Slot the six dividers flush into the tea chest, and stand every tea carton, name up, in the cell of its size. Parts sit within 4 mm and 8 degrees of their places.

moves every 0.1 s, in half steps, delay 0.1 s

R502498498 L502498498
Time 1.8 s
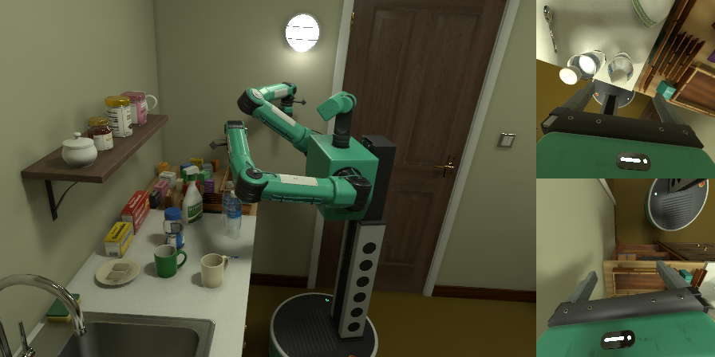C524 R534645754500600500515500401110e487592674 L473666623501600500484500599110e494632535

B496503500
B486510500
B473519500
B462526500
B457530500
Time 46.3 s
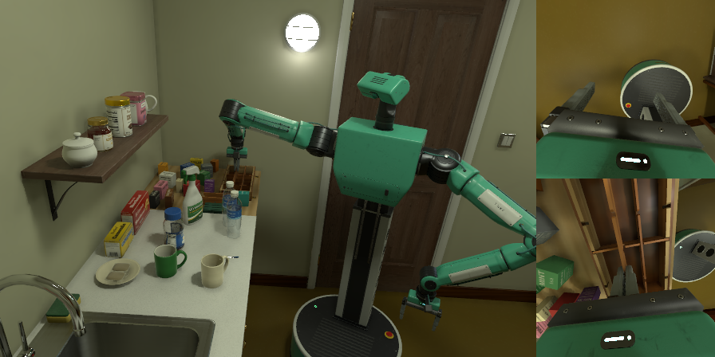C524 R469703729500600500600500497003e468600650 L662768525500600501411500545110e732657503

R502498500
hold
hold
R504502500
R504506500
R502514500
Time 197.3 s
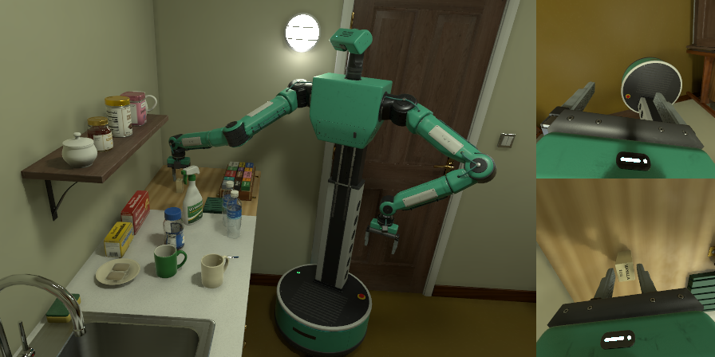C524 R395709700500600501600500498030e472626656 L639733598500600501412500548110e708621574

hold
R502492502
R504470502500500500492
R508442502
R522416503
R540404504e518458455
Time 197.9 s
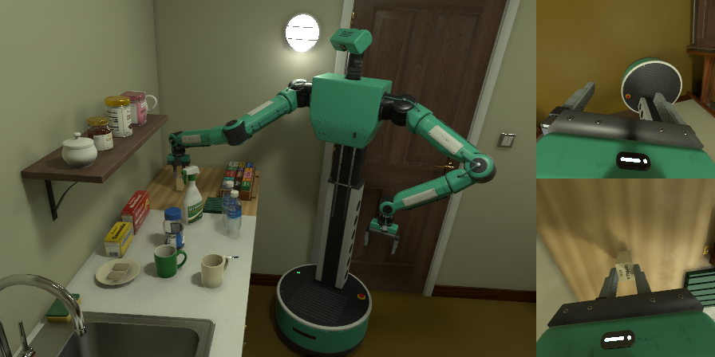C524 R396701700500600501600500498029e472620652 L639733598501600501413500548110e708621574

R566414507e532468447
R588434510
R604458513
R612476513
R615490515
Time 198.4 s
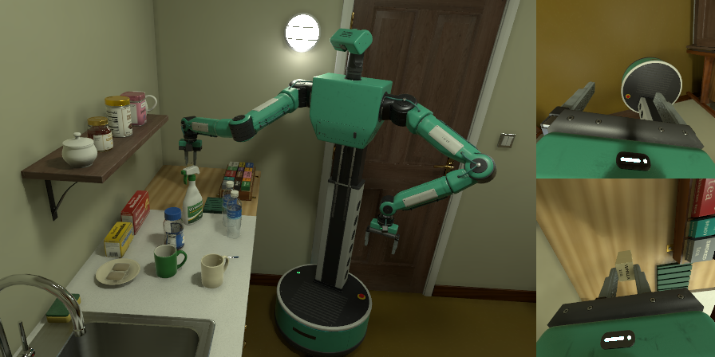C524 R416683702499600501600501498029e484614638 L639733598500600501413500548110e708621574

R615494515
R615494515
R617494514
R615496513
R615498515
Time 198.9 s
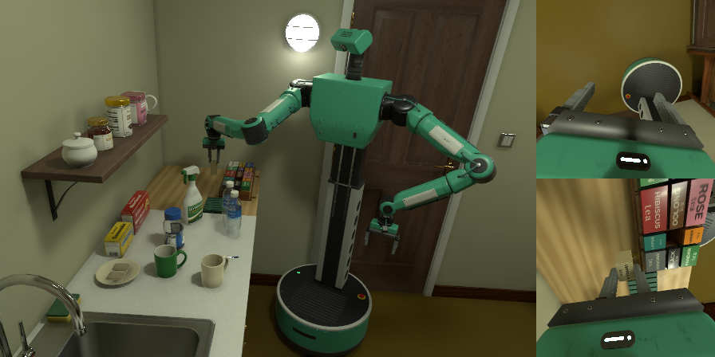C524 R446681705499600500600501498029e497614628 L639733598500600501413500548110e708621574

R615504515500502498500
R607514515
R580536512
R548554508
R520554505
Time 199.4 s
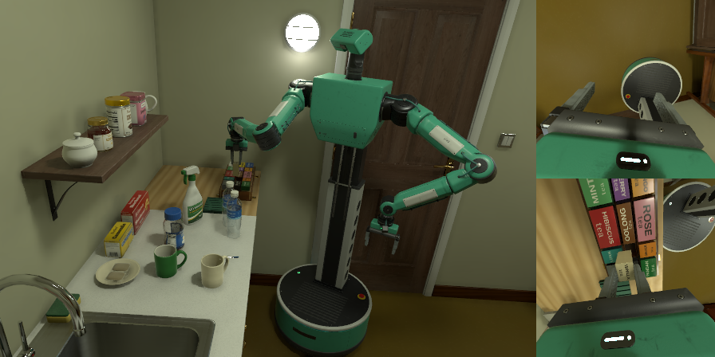C524 R471686708500600500600500497029e508620625 L639733598500600501413500548110e708621574

R504540504
R498522502
hold
hold
hold
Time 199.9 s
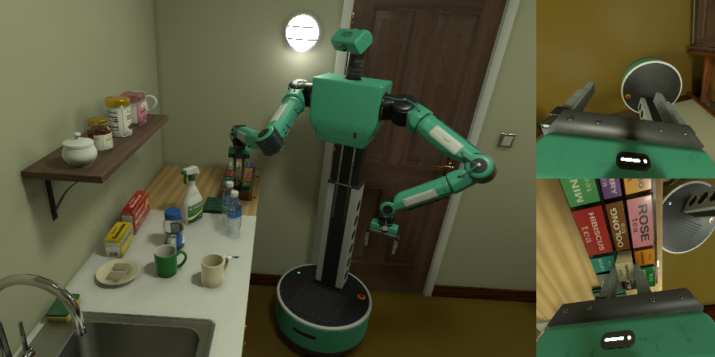C524 R473694708500600500600500497029e510623626 L639733598500600501413500548110e708621574

R500502502
R500508502
R500516504
R500522502
R500516502
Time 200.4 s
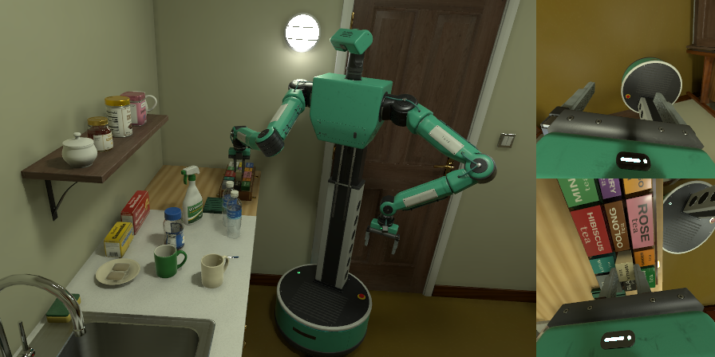C524 R473696708500600500600500497029e510624626 L639733598500600501413500548110e708621574

hold
hold
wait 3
R498500504
hold
hold
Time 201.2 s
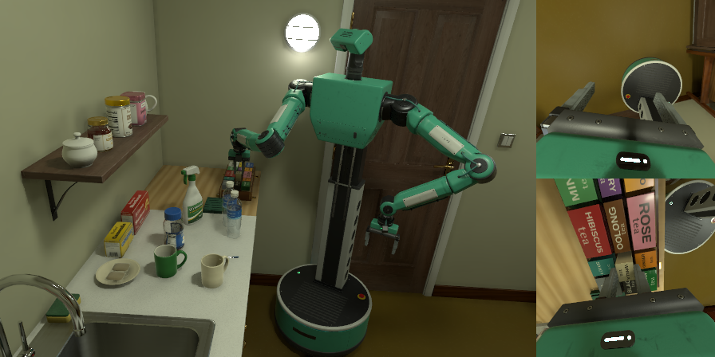C524 R472698708500600500600500497029e510625626 L639733598500600501413500548110e708621574

hold
R500510502
R500522502
R500528502
R500526502
R500518502
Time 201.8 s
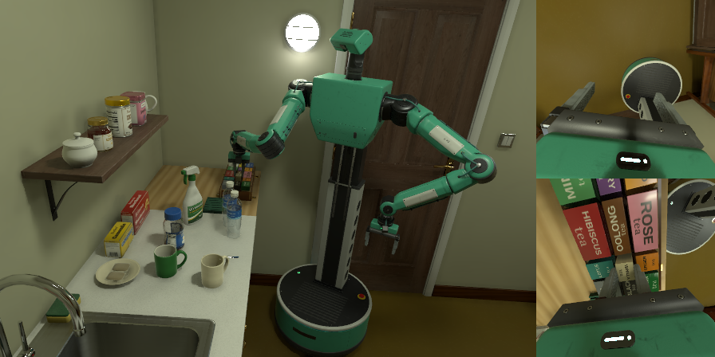C524 R472702708500600500600500497029e511628627 L639733598500600501413500548110e708621574

R500512502498500500510
R500504502500500500509
R500498504500500500500
R500476504
R500454504
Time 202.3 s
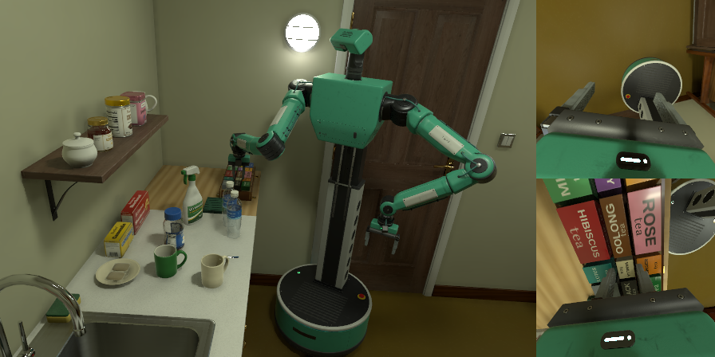C524 R472704708500600500600500497038e510628627 L639733598500600501413500548110e708621574

R500428502
R500410502
R500412502
R500422502500500500515
R500440504
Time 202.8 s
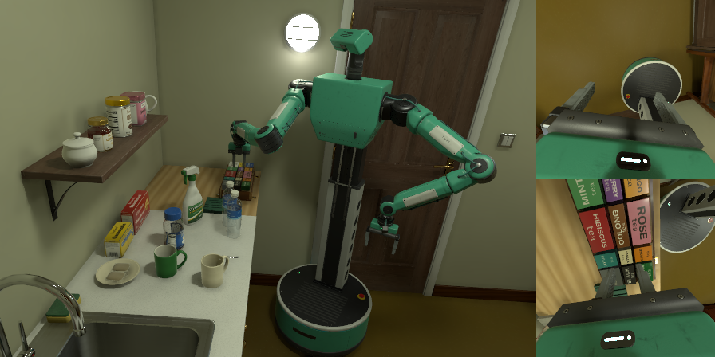C524 R472684708500600500600500497042e508617624 L639733598500600501413500548110e708621574

R500458504
R500480504
hold
hold
R500500502
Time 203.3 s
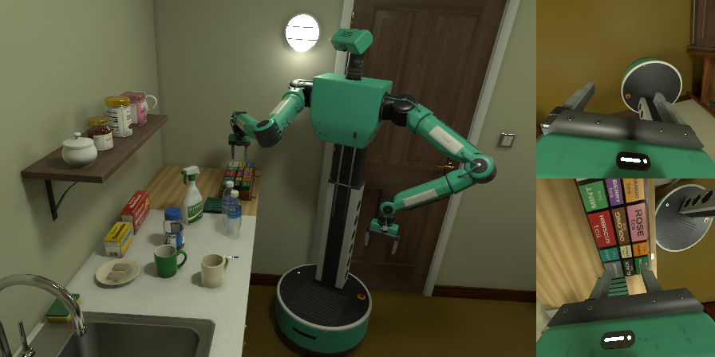C524 R472677708500600500600500497053e507614624 L639733598500600501413500548110e708621574

hold
hold
hold
hold
hold
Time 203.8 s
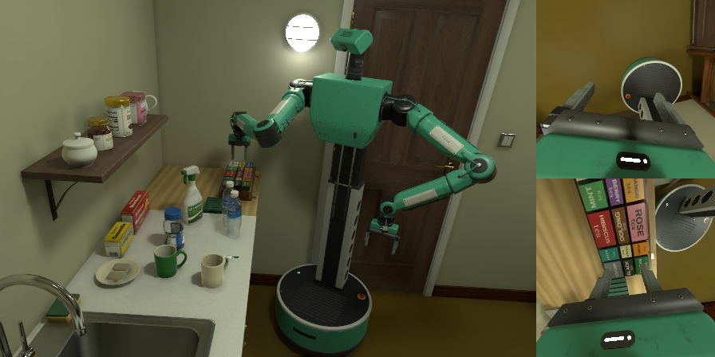C524 R472677708500600500600500497053e507614623 L639733598500600501413500548110e708621574

hold
hold
hold
hold
hold
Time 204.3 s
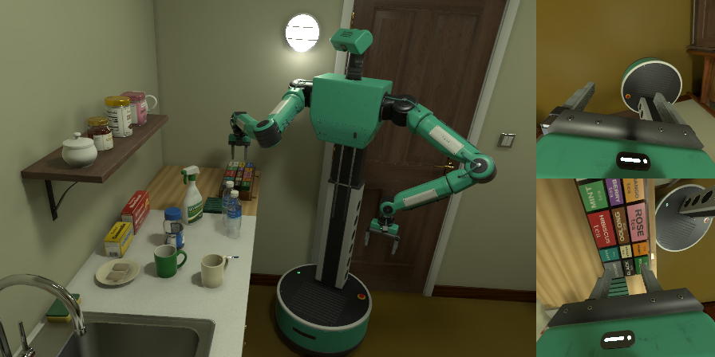C524 R472677708500600500600500497053e507614623 L639733598500600501413500548110e708621574

done
